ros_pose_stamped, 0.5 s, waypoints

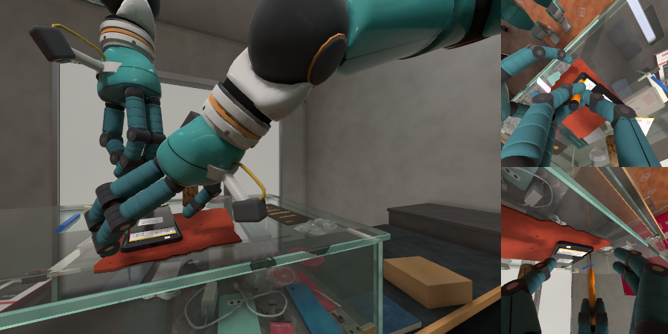R 429 -7 47, 56 46 -69, -63 77 0, 85, tips 0 -51 145, 12 51 147, -12 51 147. L 461 32 112, -1 1 -100, 71 70 0, 0, tips 0 3 144, 12 -6 145, -12 -4 145. Base. Head -22 0. Camera 191 -34 112, 92 -38 0, -38 -92 0
right_pose: {position: {x: 0.4289, y: -0.0073, z: 0.0467}, orientation: {x: -0.310, y: 0.865, z: 0.132, w: 0.372}}
right_gripper: {position: 0.0852}
right_thumb: {thumb_x: 0.0000, thumb_y: -0.0515, thumb_z: 0.1453}
right_index: {index_x: 0.0115, index_y: 0.0507, index_z: 0.1467}
right_middle: {middle_x: -0.0115, middle_y: 0.0508, middle_z: 0.1468}
left_pose: {position: {x: 0.4607, y: 0.0320, z: 0.1115}, orientation: {x: -0.385, y: -0.923, z: -0.002, w: 0.005}}
left_gripper: {position: 0.0000}
left_thumb: {thumb_x: 0.0000, thumb_y: 0.0030, thumb_z: 0.1436}
left_index: {index_x: 0.0115, index_y: -0.0062, index_z: 0.1454}
left_middle: {middle_x: -0.0115, middle_y: -0.0045, middle_z: 0.1448}
base: {forward: 0.0000, left: 0.0000, turn_left: 0.000}
head: {pan: -0.391, tilt: 0.001}

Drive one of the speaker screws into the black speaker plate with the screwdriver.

right_pose: {position: {x: 0.4290, y: -0.0075, z: 0.0464}, orientation: {x: -0.310, y: 0.865, z: 0.132, w: 0.371}}
right_gripper: {position: 0.0851}
right_thumb: {thumb_x: 0.0000, thumb_y: -0.0521, thumb_z: 0.1456}
right_index: {index_x: 0.0115, index_y: 0.0507, index_z: 0.1468}
right_middle: {middle_x: -0.0115, middle_y: 0.0507, middle_z: 0.1469}
left_pose: {position: {x: 0.4595, y: 0.0320, z: 0.1093}, orientation: {x: -0.255, y: -0.967, z: -0.003, w: 0.005}}
left_thumb: {thumb_x: 0.0000, thumb_y: 0.0003, thumb_z: 0.1423}
left_index: {index_x: 0.0115, index_y: -0.0033, index_z: 0.1443}
left_middle: {middle_x: -0.0115, middle_y: -0.0041, middle_z: 0.1442}
